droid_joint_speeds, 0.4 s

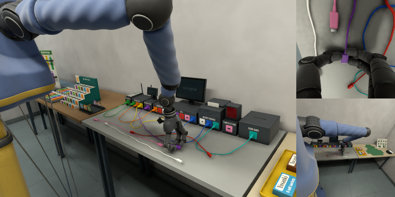R joints 27 90 -69 111 -46 -22 114, 424 -685 7, 9 -10 -99, 98 -15 10, 10, tips 0 -20 158, 15 9 159, -15 17 160. Torso joints 882. Base. Camera -368 -1119 570, 77 56 -31, 57 -82 -9

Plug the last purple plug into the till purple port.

[0.11, 0.01, 0.14, 0.14, -0.26, 0.02, -0.19, 1.00, 0.000, 0.003, -0.002, 0.000, -0.003, 0.000, 0.000, -0.003, 0.001, 0.000, 0.000, 0.000, 0.000]
